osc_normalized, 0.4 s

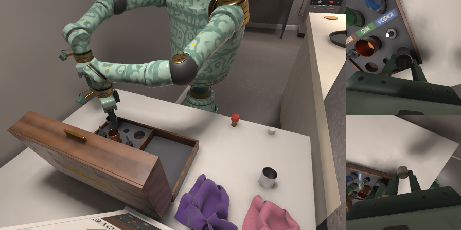R 568 17 157, 1 -1 -100, -36 -93 1, 27. L 543 170 78, 1 -1 -100, -1 -100 1, 41. Base. Camera 577 824 584, -32 -70 -64, -89 46 -5

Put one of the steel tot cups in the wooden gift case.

[0.000, 0.000, 0.000, 0.000, 0.000, 0.000, 0.60, -0.004, 0.001, -0.058, 0.000, 0.000, 0.000, 0.30, 0.000, 0.000, 0.000]
